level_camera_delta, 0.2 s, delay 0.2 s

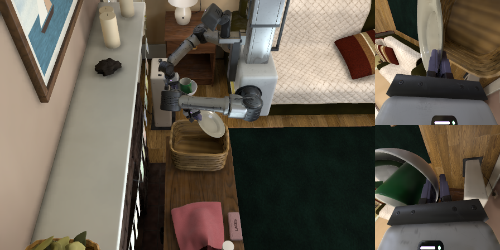R -73 1575 1706, 30 95 -2, -95 31 5, 13. L 76 1538 1401, 59 81 -3, -81 59 4, 5. Base. Camera 2383, 0 75 66, 100 0 0

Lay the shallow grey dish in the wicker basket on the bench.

R499517501500500498487 L499520500500500500495 B500500500
